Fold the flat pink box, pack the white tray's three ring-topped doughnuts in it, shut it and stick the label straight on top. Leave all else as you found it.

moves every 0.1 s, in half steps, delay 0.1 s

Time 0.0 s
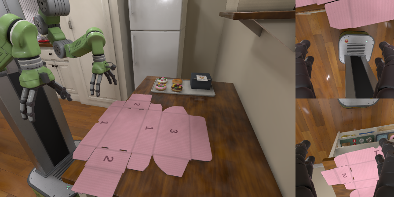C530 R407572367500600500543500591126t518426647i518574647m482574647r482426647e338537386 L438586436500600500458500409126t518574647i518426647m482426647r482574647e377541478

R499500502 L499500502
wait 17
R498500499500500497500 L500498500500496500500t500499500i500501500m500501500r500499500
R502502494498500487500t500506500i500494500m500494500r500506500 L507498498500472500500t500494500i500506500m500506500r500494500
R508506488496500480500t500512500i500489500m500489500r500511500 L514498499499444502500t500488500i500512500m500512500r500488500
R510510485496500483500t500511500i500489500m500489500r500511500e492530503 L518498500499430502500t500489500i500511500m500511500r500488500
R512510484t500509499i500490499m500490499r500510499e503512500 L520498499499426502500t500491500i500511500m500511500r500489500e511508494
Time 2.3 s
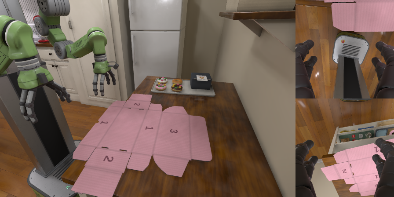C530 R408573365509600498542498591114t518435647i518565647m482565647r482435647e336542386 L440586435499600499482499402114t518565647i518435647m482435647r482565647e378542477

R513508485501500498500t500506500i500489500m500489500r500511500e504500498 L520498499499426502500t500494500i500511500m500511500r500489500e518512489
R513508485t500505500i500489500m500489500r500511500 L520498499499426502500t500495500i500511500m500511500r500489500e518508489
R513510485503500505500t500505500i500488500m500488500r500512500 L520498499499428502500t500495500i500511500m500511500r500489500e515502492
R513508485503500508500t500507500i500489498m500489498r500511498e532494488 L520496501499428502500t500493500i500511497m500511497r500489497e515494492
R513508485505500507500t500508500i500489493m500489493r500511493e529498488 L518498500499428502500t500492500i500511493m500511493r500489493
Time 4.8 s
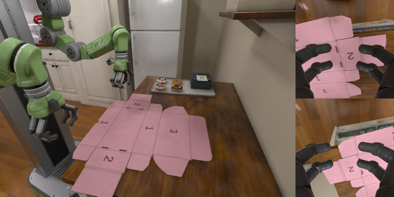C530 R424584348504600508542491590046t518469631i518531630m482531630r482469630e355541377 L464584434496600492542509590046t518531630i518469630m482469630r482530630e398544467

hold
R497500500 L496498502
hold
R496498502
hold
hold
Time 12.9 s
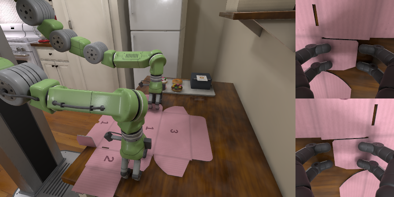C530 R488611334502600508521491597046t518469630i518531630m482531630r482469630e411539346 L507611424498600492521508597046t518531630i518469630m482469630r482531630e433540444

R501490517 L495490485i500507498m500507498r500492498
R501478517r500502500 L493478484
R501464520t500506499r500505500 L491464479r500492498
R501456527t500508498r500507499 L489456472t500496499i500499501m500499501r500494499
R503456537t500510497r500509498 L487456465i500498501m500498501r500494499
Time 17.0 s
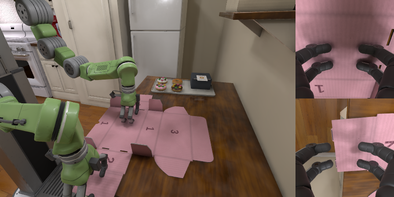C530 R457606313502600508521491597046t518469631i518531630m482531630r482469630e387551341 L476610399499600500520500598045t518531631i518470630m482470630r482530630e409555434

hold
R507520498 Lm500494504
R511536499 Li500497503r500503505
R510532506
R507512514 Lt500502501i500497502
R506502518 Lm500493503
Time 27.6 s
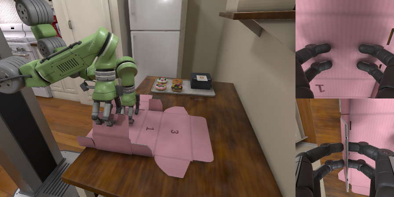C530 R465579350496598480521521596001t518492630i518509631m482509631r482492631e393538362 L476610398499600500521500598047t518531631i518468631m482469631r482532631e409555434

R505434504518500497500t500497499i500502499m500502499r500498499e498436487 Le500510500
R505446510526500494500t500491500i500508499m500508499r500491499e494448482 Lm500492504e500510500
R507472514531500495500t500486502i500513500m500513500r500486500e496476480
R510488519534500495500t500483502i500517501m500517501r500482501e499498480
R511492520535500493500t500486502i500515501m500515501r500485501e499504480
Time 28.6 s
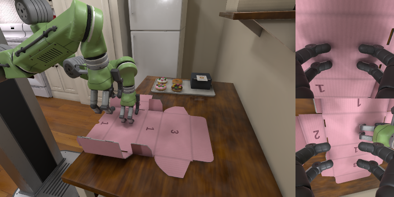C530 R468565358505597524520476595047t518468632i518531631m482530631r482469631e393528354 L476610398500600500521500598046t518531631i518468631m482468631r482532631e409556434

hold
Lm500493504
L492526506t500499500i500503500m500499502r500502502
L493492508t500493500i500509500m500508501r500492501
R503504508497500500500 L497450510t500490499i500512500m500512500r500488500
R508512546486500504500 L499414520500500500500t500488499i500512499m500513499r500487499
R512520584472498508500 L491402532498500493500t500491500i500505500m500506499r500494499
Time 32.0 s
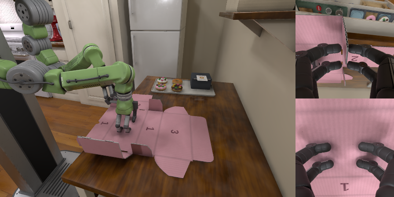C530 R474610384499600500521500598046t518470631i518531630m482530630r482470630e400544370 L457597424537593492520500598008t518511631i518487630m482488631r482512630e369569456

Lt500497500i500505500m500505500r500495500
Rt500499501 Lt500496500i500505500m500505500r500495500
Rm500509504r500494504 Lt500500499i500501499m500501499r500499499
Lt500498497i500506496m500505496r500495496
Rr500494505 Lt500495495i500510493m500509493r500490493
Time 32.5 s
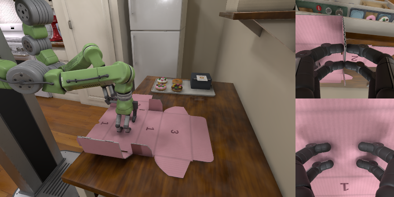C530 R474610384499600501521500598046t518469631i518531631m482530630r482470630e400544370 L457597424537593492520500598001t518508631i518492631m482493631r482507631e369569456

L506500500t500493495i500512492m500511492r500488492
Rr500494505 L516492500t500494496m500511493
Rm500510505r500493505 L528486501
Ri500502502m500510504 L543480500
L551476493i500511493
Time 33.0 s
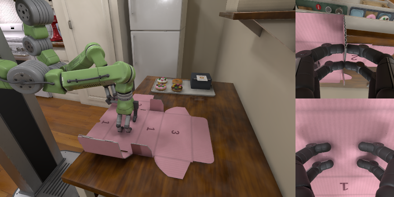C530 R475610384499600501521499598046t518469631i518531631m482531631r482470631e400544370 L461596424536593492520500598000t518507630i518493630m482493630r482507630e372569455

Rt500499500 L559482487r500490494
Rr500492504 L566494485
L571510485
Rr500491504 L570524486
Rm500508504 L564542487
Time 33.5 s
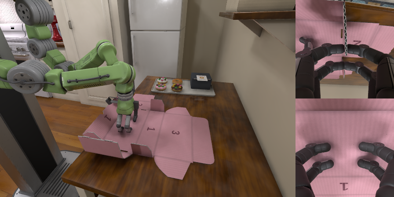C530 R475610384500600501521499598047t518469631i518532631m482532631r482470630e400543370 L476594421536593492520500598000t518508629i518493629m482494629r482505629e385566450

Rr500490504 L552548489i500510495
Ri500500501m500507503 L531538495
hold
hold
Rm500507504r500489505 L500506500i500509496r500491495
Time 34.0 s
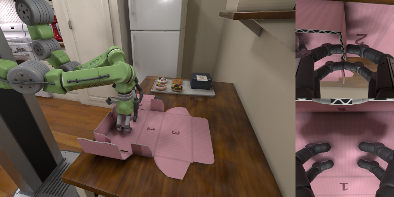C530 R475610384500600501521499598047t518469631i518532631m482532630r482470630e400544370 L485600420536593492520500598000t518508630i518493628m482494629r482505629e393566448

L501506498t500497498i500504498m500505497r500495497
L504504498t500501500i500501500m500501500r500499500
L504502498i500499500m500499500r500501500
Rr500488505 L511498496502502501500t500502500i500498500m500498500r500502500
Rm500506504r500488504 L541478493502504513500t500502500i500497500m500498499r500502499
L573456486505506525500t500507500i500493501m500492500r500508500
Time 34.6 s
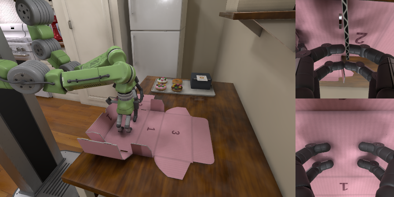C530 R475610384500600501521499598047t518469631i518531631m482532630r482470630e400544370 L486600419536593493521500598001t519509630i518492629m482493630r482507630e394566447

L596460480506506526500t500512501i500487502m500487501r500513501
L599488477506502521500t500511502i500487502m500486501r500514502
Rr500488505 L581530477504500514500t500507501i500491501
Rt500501501 L554560480502500507500
L527552487t500501499r500502500
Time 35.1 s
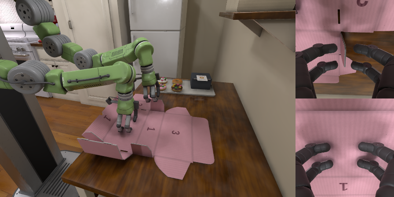C530 R475610384500600501521499598047t518468631i518531631m482531630r482469630e400544370 L507596415518598496524500597028t519522631i518478631m482478630r482521631e423547440

L508522494498500499500
L500504497
hold
Rr500488505 Lm500507503r500493503
hold
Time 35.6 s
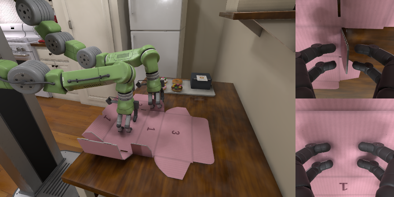C530 R475610384500600501521500598047t518469631i518531631m482531630r482469630e400544370 L510602414517598496524500597031t519523630i518477631m482477631r482523631e426545439

Lm500514493r500486493
Lm500514492r500486492
Rt500501501i500500501 Lm500514492r500486492
Lm500512491r500488491
Lm500512490r500488490
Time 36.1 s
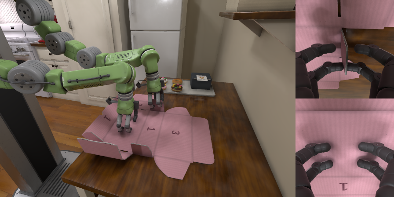C530 R475610384500600501521500598047t518469631i518531631m482531630r482469630e400544370 L510602413517598496524500597030t519523630i518477631m482491626r482508627e426546439

Lr500488491
Rr500487505 Lm500512491
hold
hold
Re500524497 L493492502e500496500
L483482504e486504504
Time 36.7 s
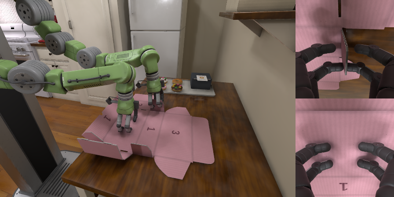C530 R475610384499600500521500598046t518469631i518531631m482531630r482469630e400544370 L510602413517598495524500597030t518523630i518477631m482491626r482507626e426546439

L475478508e478512507
L469476508e475516508
L458476509e469522508
L450480509
L441488510
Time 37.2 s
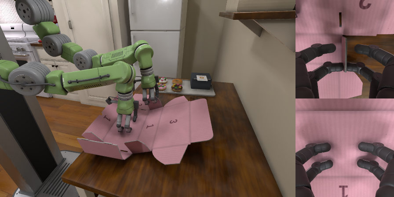C530 R475610384499600500520500598046t518469631i518531631m482531630r482469630e399545370 L503597415517598495524500597030t518523630i518477631m482491625r482507626e420549440

L437498512
Rt500501501 L437508512
L444518510
L451524508
L459530507
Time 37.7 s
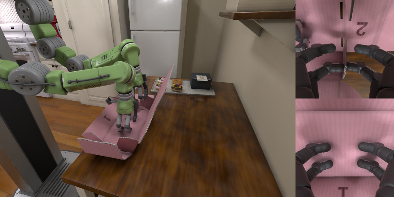C530 R475610384499600500520500598046t518469631i518531631m482531630r482469630e400545370 L488597418518598495524500597030t518523630i518477631m482492623r482509627e408556443

L468534507
L475538505
Rt500501501 L483532504
hold
hold
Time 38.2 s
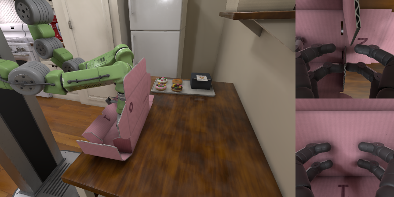C530 R475610384499600500520500598046t518469631i518531631m482531631r482469630e400545370 L483601419519598495524500597030t518523630i518477631m482492622r482509626e401561445

hold
R487488500500502503500 Lm500512494
R482446508500504500500 Lr500488493
R472420526499504492500m500502501r500493503 L500508500
R452420543498504487500t500499499i500500499m500496497r500507497 L500502500
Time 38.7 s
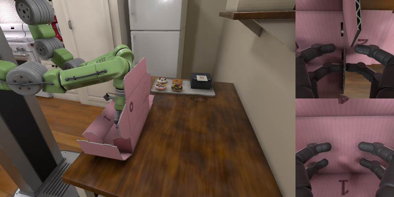C530 R473604385501600500522500598045t518470632i518531631m482537634r482457635e398545371 L482602419518598496524500597030t518523630i518477631m482492622r482508624e401561445

R428440557496502483500m500495497r500511496 L503498500
R415456562494500482500m500496497r500510496 L503494500
R400476561496498486500m500501499
R397486549496500489500
R392502537 L498502499
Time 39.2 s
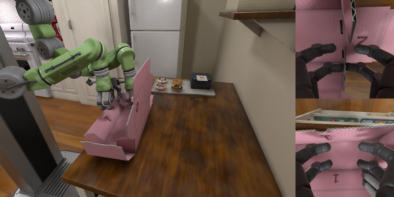C530 R454591399515599496523500597046t518469631i518531631m482531630r482468631e377549373 L483601419517598495524500597030t518523630i518477631m482492623r482509626e402560445

R398522526
R433556514
R476580503
R517554496
R542508491
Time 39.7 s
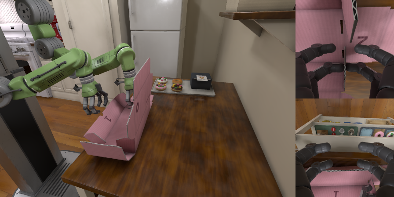C530 R438603404516599495523501597046t518469631i518531631m482531630r482468631e362557370 L483601419517598496524500597030t518523630i518477631m482492623r482509626e402560445

R553480487
R554478486
R553486485m500500501
R546494487
R528500492
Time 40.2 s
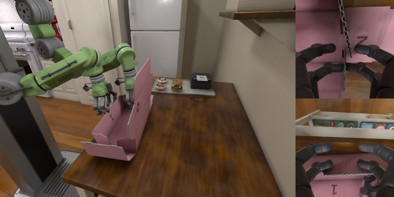C530 R451600401516599496523500597046t518469631i518531631m482531631r482468631e371555373 L484601419517598496524500597030t518523630i518477631m482492623r482509626e402560445

hold
hold
R498500499
Lt500500507i500507503
Lt500489507
Lt500489508i500508503
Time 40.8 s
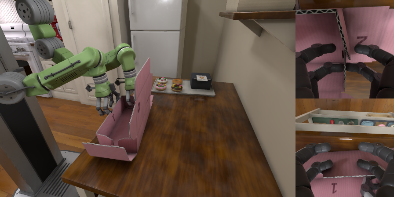C530 R454599400517599496523500597046t518469631i518531631m482531631r482468631e374554373 L484601419517598496524500597030t519524632i518478631m482492623r482509626e402560445

Rm500501500 Lt500485503i500508502
Lt500485500i500509501
R498500499500500500500 Lt500489500i500510500
Li500511498
Lt500491497i500512497
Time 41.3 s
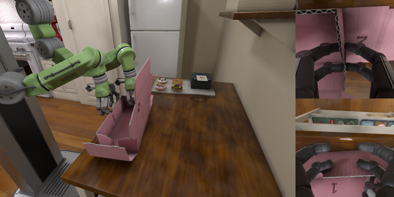C530 R454600400517599496522500597046t518469631i518531631m482531631r482468631e374554373 L484601419517598496524500597000t519504640i518489636m482492623r482509626e402560445

hold
Lt500496499
Lt500492494
hold
Lt499490493
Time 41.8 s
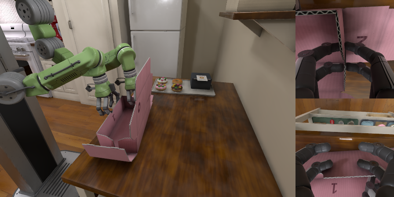C530 R454600400517599496522500597046t518469631i518531631m482531631r482468631e374554373 L484601419517599496524500597000t519504640i518490637m482493623r482509626e403560445

R492498501 Lt499488492
R454496492 Lt499486491
R416494478503498500500
R415492445511496502500 L496504499500502497500
R440490414519496506500e431502454 L496504499498502493500
R462490391525496508500e450496460 L496506499499502492500
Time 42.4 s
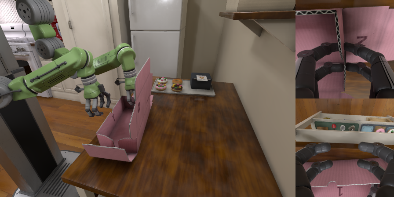C530 R441598395517599500521497598046t518469631i518531631m482531631r482468631e362557367 L484601419517598496524500597000t518503640i518489637m482493624r482509626e402560445

R476492384526498509500e467490471 L496506502499502492500e487508502
R481494384526498507500 L496506502499504492500
R483494382526498507500 L496508502498504490500
R481494381525498505500 L495508503498502490500
R481494384524498502500 L495508503498502493500
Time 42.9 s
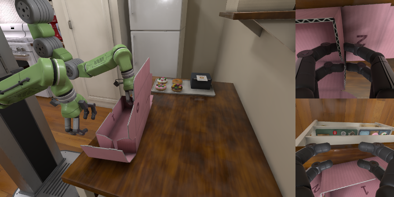C530 R434596367511597523519475595046t518469631i518531631m482531631r482468631e353555360 L483601419524597494526499597000t518503639i518489637m482493624r482509626e398562446

R481494384524498500500 L496508502498502496500
R484496383523500498500
R484498383521500497500
R488498385520500496500
R509498392520500496500
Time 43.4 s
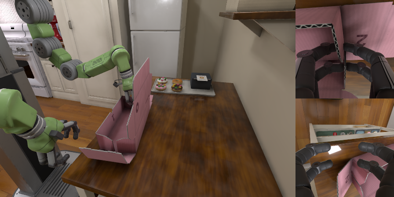C530 R430595337511589544518454587046t518469631i518531631m482531631r482468631e359551351 L483601419527596493527500596000t518502639i518489637m482493624r482509626e396563447

R537498405518500497500
R572498438511500499500
R601500468504500498500
R615500488501500498500
R610498494
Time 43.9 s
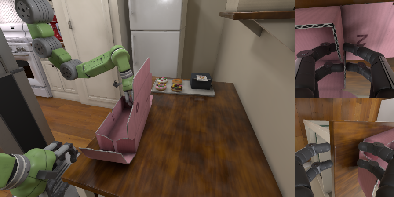C530 R442595317513581557516442580046t518469631i518531631m482531631r482468631e376545333 L483601419527596493527499596000t518502639i518489637m482493624r482509626e396563447

R571496500
R529498504498502499500
hold
hold
hold
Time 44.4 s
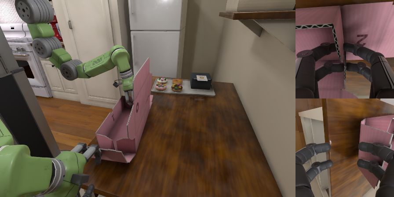C530 R457595316513581557516441579046t518469631i518531631m482531631r482468631e388543327 L483601419527596493527499596000t518502639i518489637m482493623r482509626e396563447

hold
R499496504
hold
hold
hold
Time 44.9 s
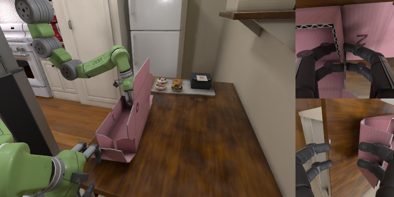C530 R457595316513581557516441579046t518469631i518531631m482531631r482468631e388543328 L483601419527596493527499596000t518502639i518489637m482493623r482509626e396563447

R516496546500498500500e504500520 Le497504500
R534492587500496500500
R538490606
R530484597e505524541
R519476579e500520534
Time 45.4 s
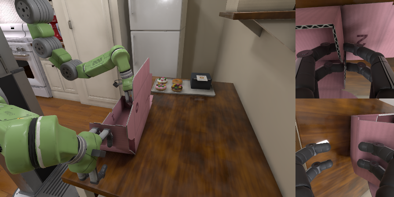C530 R464593332512581557515441580046t518469631i518531630m482531631r482468631e389544334 L483601419527596493527499596000t518502639i518489637m482493623r482509626e396563447

R512468560e502510525 L496506502
R510474553e499506523
R507494553498498499500e502518523 Le495496503
R507514551493498499500
R506526545486500501500
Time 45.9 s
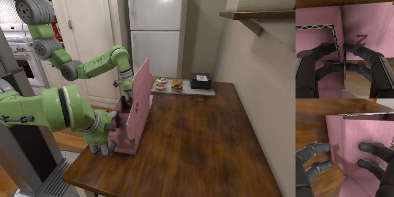C530 R467589347512582556514442580046t518469631i518531630m482531631r482468631e389548341 L483601419527596493527499596000t518502639i518489637m482493623r482509626e396564447

R507530532476502498500m500499500
R507526519467502490500
R508522509462504486500i500501502
R506520502465504486500
R503512500478502489500
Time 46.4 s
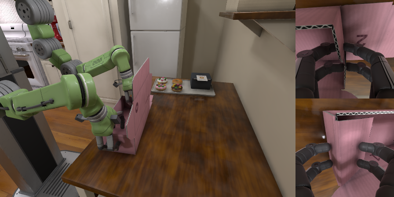C530 R469596352519592534513463592047t518469631i518532631m482531631r482468631e385553349 L483601419527596493527499596000t518502639i518489637m482493623r482509626e396563447

R501504498
R501500498497500497500i500499500
Ri500498500
hold
hold
